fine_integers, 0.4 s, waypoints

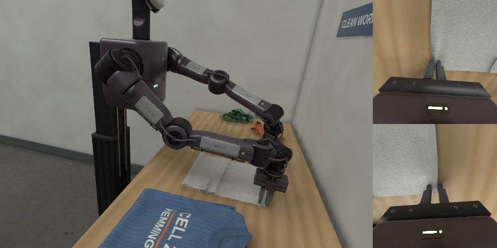R 630 -129 815, -6 -1 -100, 100 -2 -6, 17. L 625 129 815, -5 -1 -100, -100 -1 5, 6. Base. Camera 519 -890 1372, -25 90 -36, 95 29 7
62988,-12880,81458,-22107,-21774,708,1675,62535,12887,81529,22064,-21802,-496,591,0,0,0

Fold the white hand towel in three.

62944,-12876,81143,-22119,-21793,682,1347,62585,12922,81077,22082,-21814,-487,713,11,9,0
